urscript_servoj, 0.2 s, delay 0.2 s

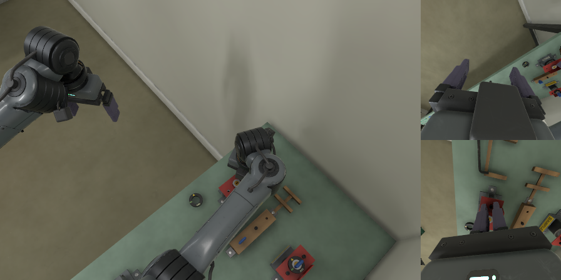R joints 17 14 29 66 -57 -87 -136, 473 -461 90, 0 -1 -100, -31 -95 1, 14. L joints 33 -16 -38 78 23 -115 19, 504 -73 293, 0 0 -100, 0 -100 0, 94. Torso joints 602. Base. Camera 175 -411 910, 43 7 -90, 16 -99 0
servoj([0.3041, 0.2453, 0.5044, 1.1588, -1.0012, -1.5105, -2.3758]) # right
rq_move(218) # right
servoj([0.5790, -0.2751, -0.6666, 1.3532, 0.3948, -1.9986, 0.3356]) # left
rq_move(0) # left
set_torso([0.602])
set_base([0.000, 0.000, 0.0000])

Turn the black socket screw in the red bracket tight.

servoj([0.3121, 0.2800, 0.4640, 1.1071, -1.0400, -1.4606, -2.4453]) # right
rq_move(255) # right
